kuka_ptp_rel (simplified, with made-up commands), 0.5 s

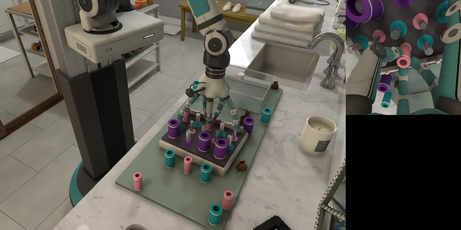R joints -12 33 115 -13 30 -98, 546 72 103, 7 -10 -99, -50 86 -12, 19, tips 0 -16 146, 95 -31 143, 11 15 146, -11 15 147, -89 -29 145. Torso joints 771. Base. Camera 970 -501 672, -57 54 -62, 69 73 0

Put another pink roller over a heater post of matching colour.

PTP_REL {A1 -0.01, A2 -0.46, A3 0.09, A4 0.06, A5 0.36, A6 -1.47}
GRIP(29.7)
SET_thumb({thumb_x 0.0, thumb_y -6.9, thumb_z -0.6})
SET_index({index_x 2.2, index_y -1.1, index_z -1.1})
SET_middle({middle_x 4.1, middle_y 4.8, middle_z -0.5})
SET_ring({ring_x -4.2, ring_y 3.9, ring_z -0.5})
SET_little({little_x -2.9, little_y -0.9, little_z -0.9})
